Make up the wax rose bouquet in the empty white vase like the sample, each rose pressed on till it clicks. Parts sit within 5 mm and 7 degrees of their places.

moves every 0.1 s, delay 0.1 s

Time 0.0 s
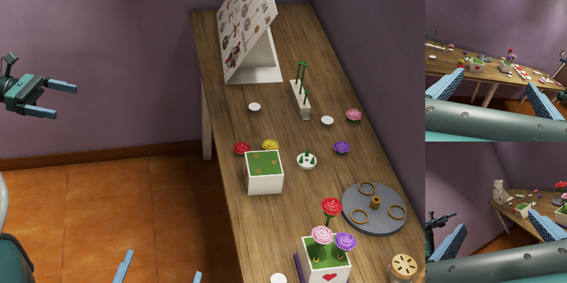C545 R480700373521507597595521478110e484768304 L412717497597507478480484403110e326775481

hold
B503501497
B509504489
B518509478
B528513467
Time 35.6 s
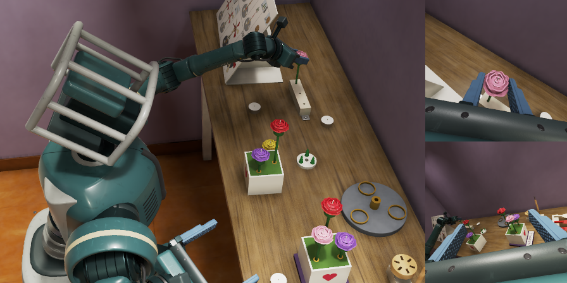C545 R511700380580507560558521421110e469768325 L570751588572552546554500416040e465758571

L501516501
hold
hold
hold
L502504500
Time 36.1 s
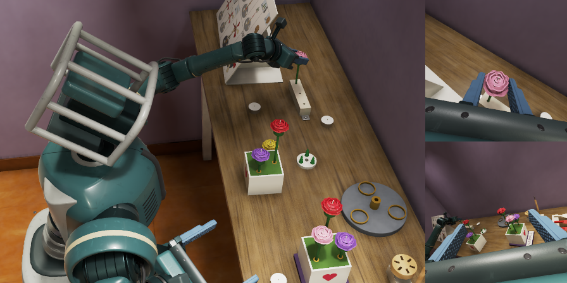C545 R510700380580507560558521421110e469769325 L570751588573551546554500416040e465759571

L502492500
L501477501
L499464498500502500500
L495461487500507500500
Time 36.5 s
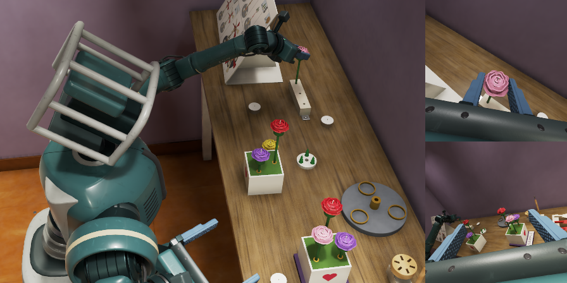C545 R511700380580507560558521421110e469768325 L570744588571554545554500416040e468756571

L490462475500512500500
L486463466500516500500
L484465461500518500500
L484468457500518500500
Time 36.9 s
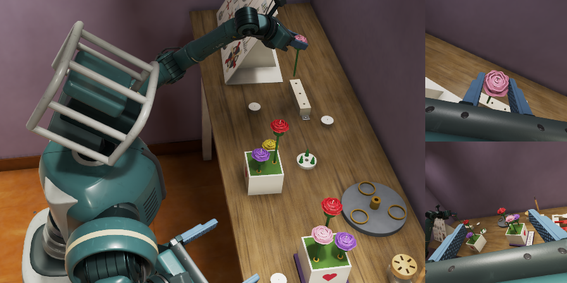C545 R511700380580507560558521421110e469768325 L565726574580554528533501406040e469749573

L483472455500518500500
L483476453499518500500e507496498
L482480451499518500500
L481486449500518500500
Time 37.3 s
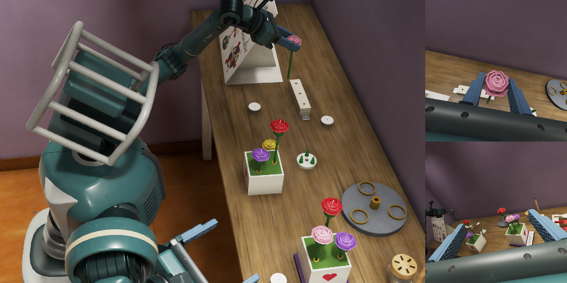C545 R511700380580507560558521421110e469768325 L557715553584554506507501400040e471746572

L480491449500518500500
L480496448499518500500
L480501447499518500500
L480508447500517500500
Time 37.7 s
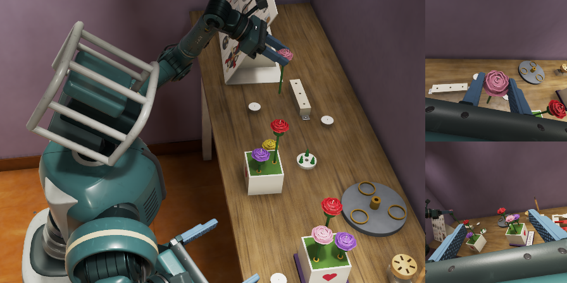C545 R511700380580507560558521421110e469768325 L549713533583553486483501401040e474746571

L479513449500517500500e508513492
L479518451499518501500
L480523453499518501500
L480526456500517500500
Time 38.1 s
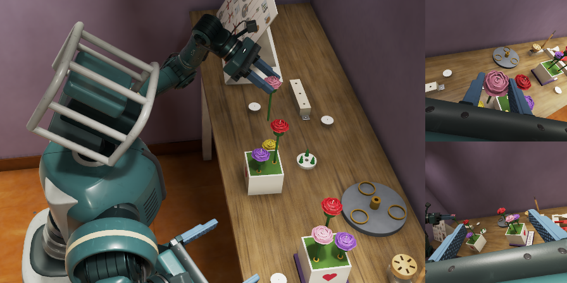C545 R511700380580507560558521421110e469768325 L539720511577554465458501409040e477751568

L481528461500516500500
L486525473500512500500
L492519485500507500500
L497510494
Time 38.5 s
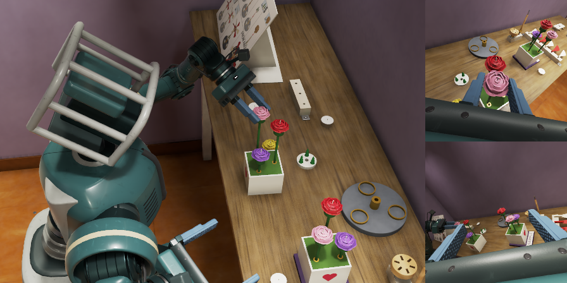C545 R511700380580507560558521421110e469768325 L532731497568554450440501420040e475760566

L499503499
hold
hold
L501502501
L501505501499501501500
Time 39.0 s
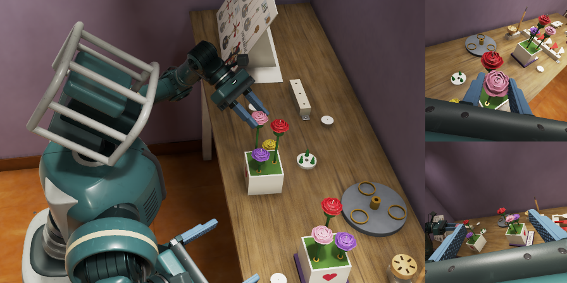C545 R511700380580507560558521421110e469768325 L532733496567554449439501420040e474762566

L500507501
L500508500500500500500
L500507500
L500507500
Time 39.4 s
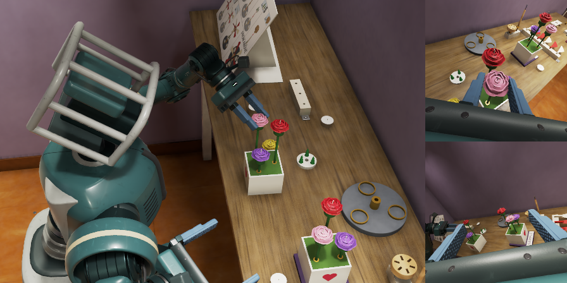C545 R511700380580507560558521421110e469768325 L532736496567554449439500421040e471764566

hold
hold
hold
L500505501
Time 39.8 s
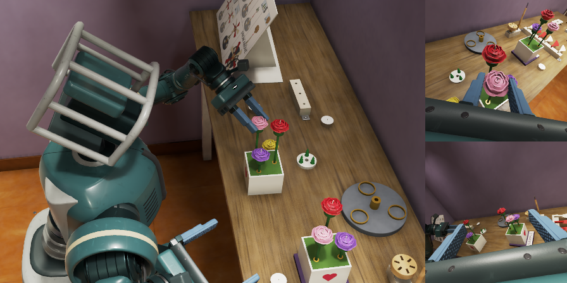C545 R511700380580507560558521421110e469768325 L532737496567554449439500421040e470765566

L500510501
L501512501501499500500
L501512501
L500510501
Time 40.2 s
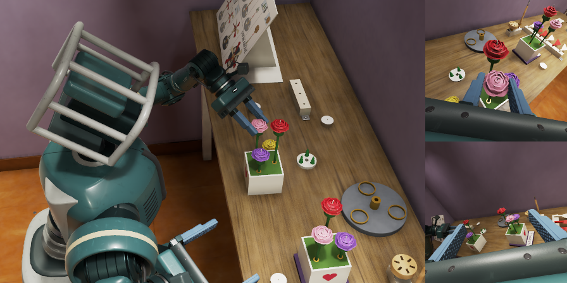C545 R511700380580507560558521421110e469768325 L532741496567554449439500420040e467767566

L500506501e496507498
L500503501
L500501501501500500510
L500501501501500500504
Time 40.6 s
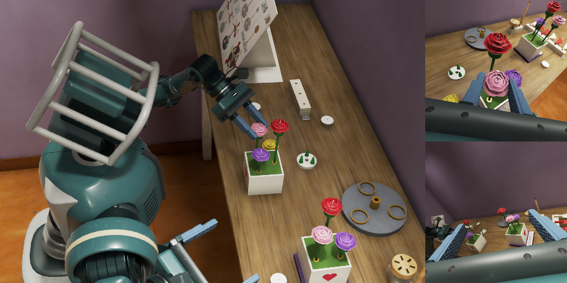C545 R511700380580507560558521421110e469768325 L532743496567554449439500420040e466769566

L500500501500500500521
L500500500
hold
hold
